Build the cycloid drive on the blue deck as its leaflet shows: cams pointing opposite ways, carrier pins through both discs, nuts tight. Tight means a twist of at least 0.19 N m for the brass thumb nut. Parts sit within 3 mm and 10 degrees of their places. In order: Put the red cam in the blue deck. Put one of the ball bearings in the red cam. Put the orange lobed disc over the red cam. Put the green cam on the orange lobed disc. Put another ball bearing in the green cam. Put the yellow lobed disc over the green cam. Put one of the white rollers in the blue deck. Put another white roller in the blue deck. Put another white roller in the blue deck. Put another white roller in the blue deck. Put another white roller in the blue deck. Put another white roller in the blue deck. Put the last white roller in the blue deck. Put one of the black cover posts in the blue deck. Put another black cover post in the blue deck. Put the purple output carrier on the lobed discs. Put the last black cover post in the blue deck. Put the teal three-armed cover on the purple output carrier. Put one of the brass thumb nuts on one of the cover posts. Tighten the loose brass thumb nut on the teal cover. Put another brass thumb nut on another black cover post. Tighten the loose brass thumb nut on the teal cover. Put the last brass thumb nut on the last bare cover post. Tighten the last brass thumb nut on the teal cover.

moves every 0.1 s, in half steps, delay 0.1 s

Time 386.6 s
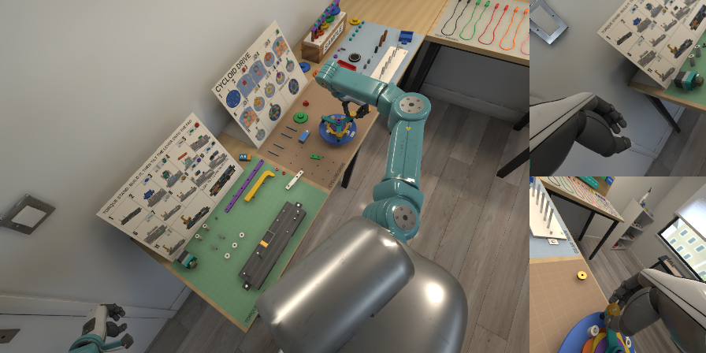C561 R557707428500600500597500474019t514528624i524562626m506562625e576652378 L376693255500600499563499423016t515469625i524437626m507437626e420647169

R500502500500452500500t500498500i500502500m500502500
R500502500500412500500t500498500i500503500m500503500
R500500500500388500500t500496500i500504500m500504500
R500500500500378500500t500496500e592560448
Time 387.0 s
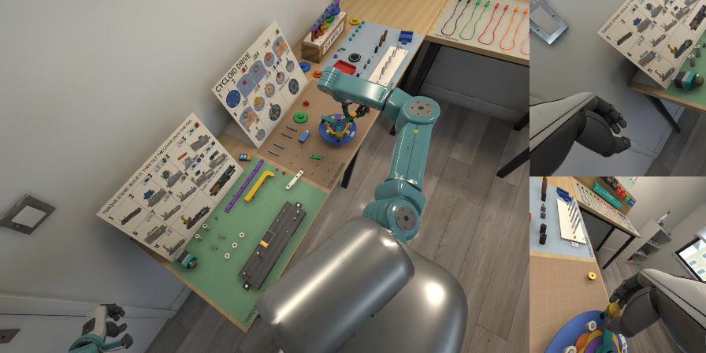C561 R557707428500600500596500528024t515526624i524566626m506565625e587657373 L376693255500600500563499423016t515469625i524437626m507437626e420647169

R500500500500378500500t500496500
R500500500500378500500t500499500i500502500m500502500
R502500500500378500500e574550427
R502500500500376502500t500502500
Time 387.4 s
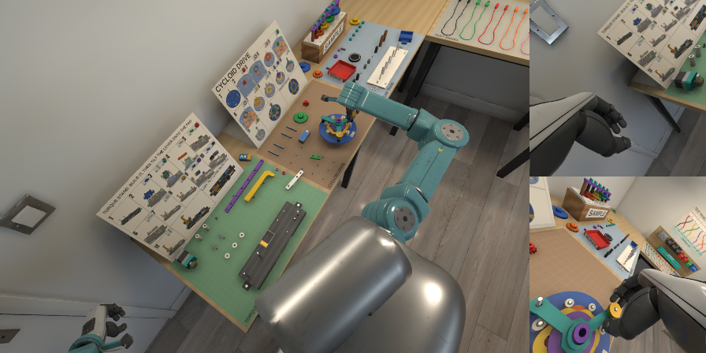C561 R557707428500600500538500592030t515523624i524568626m506568625e604669359 L376693255500600500563499423016t515469625i524437626m507437626e419648169

R500500500500378502500e546536439
R502500500500384502500t500501500m501501500e534498459
R502500500500390502500e527462478
R502498502500398502500
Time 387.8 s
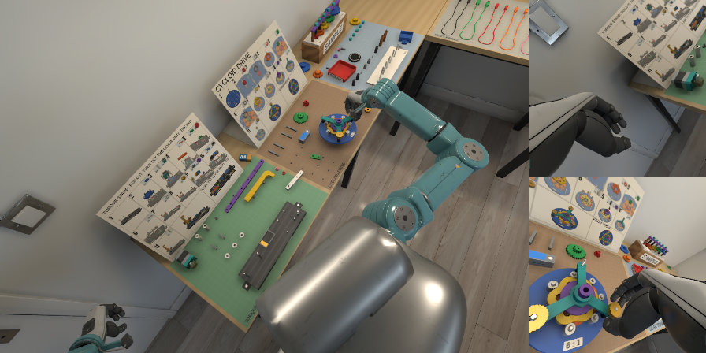C561 R557707428501600499456501590029t515524624i524569626m506569625e612669350 L376693255500600500563499423016t515469625i524437626m507437626e419647169

R501498504501402504500
R499500504498400502500
R498500502500394500500
R498498500500388500500e435482568
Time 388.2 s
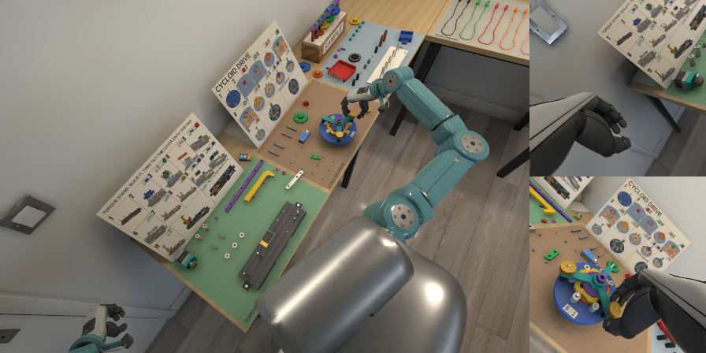C561 R557707428500600499407501537030t515524624i524569626m507569625e607666357 L376693255500600499563499423016t515469625i524437626m507437626e419647169

R500500500500382500500
R501500496500384500500t500503500m500497500
R503500490498404498500t500504500i502497499m500495500
R506500483495432497500t500504500
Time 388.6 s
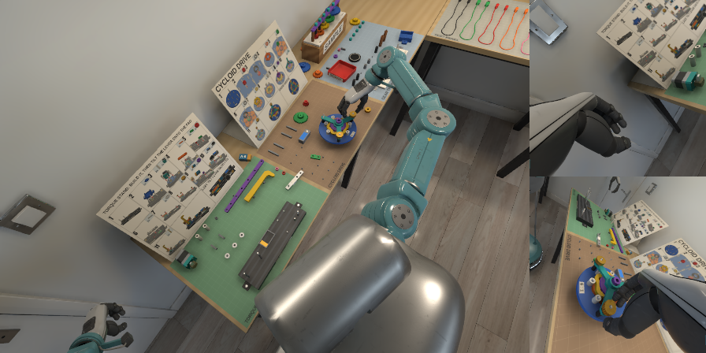C561 R555707431498600502407499463028t515526624i519573626m507567625e587658373 L375693255500600499563499423016t515469625i524437626m507437626e419648169

R511498480495462497500t500504500i505499499m500495500
Rt500503500i505501500m500495500
Rt501499500m500495500
Rt501501500i500499500m500499499
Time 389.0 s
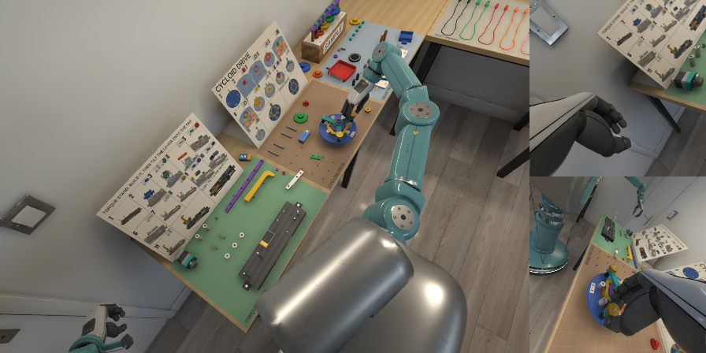C561 R557706428499600500414499448025t515528624i524572625m506564626e583656375 L376693254500600500563500422016t515469625i524437626m507437626e419648169

Rt501506498i500497499m500497498
R502502500500516498500t501512497i500494499m500496498
R502504500500542498500t501513496i500494499m500494498
R502504500500574498500t501512497
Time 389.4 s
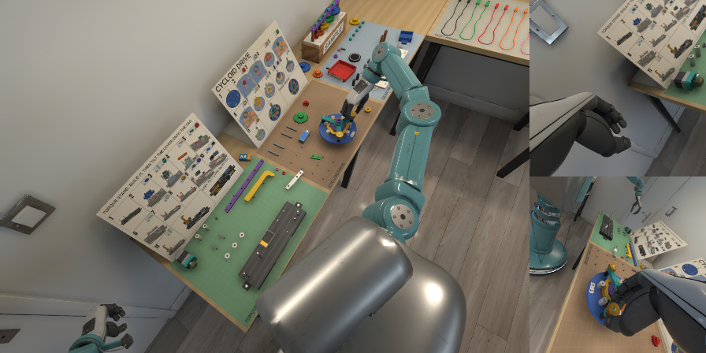C561 R557707428500600500408500460020t515530624i524567624m507563625e587658373 L376693255500600499563499422016t515469625i524437626m507437626e419648169

R500504498500602500500m499493498e603554429
R500502498500616500500
R500502498500618502500
R500502500500612502500e561522431
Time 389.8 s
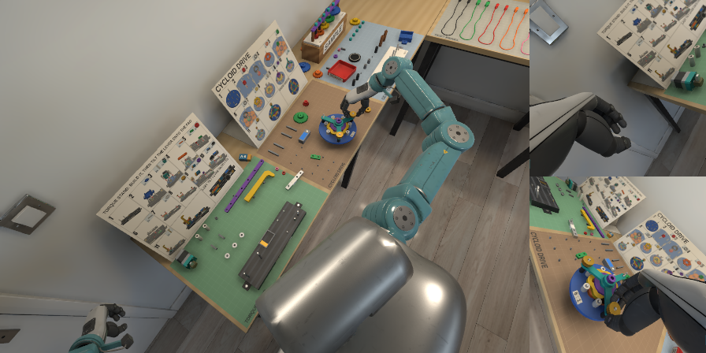C561 R557707428501600499407501536018t515531624i524566624m506563625e606667358 L376693255500600500563499422016t515469625i524437626m507437626e419648169

R500502500502604502500
R498502500502600502500
R498502498500598502500t500511497i499498499m500493497e514498484
R498500500500598502500
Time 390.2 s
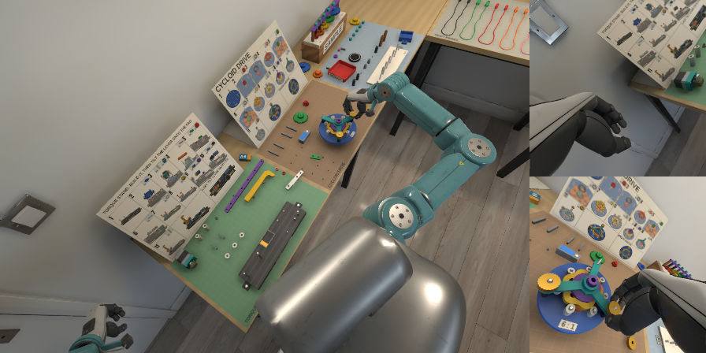C561 R557707428500600499454501589018t515531624i524566624m506562625e612667350 L376693254500600500563499423016t515469625i524437626m507437626e419648169

R496502501502604500500e485496522
R496502501502612500500
R498500502502618500500
R498500502500620500500
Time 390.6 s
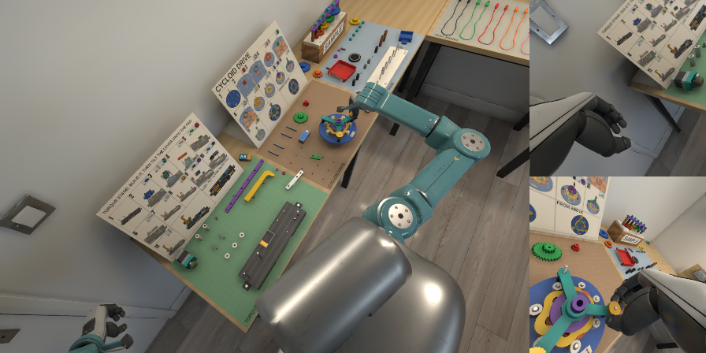C561 R557707428499600500531501595017t514531624i523565624m506562625e607664357 L376693254500600500563499423016t515469625i524437626m507437626e419648169

R498502502500624498500
R499502504500624498500
R501500504502608498500
R498500502502576498500t508511497i500498500m500494498
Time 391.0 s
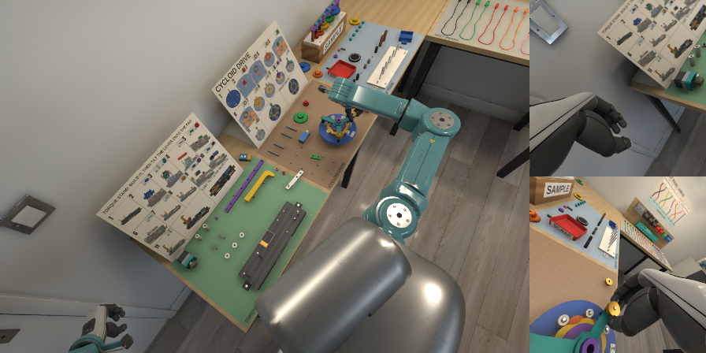C561 R557707428499600500592501540015t507532623i523565624m506560624e591659371 L376693254500600499563499423016t515469625i524437626m507437626e419648169

R497500505502550498500t512511498
R497500507500538498500
R497500507500536500500t514510499i500498500e470486516
R499502508502536500500t512510498i500497500
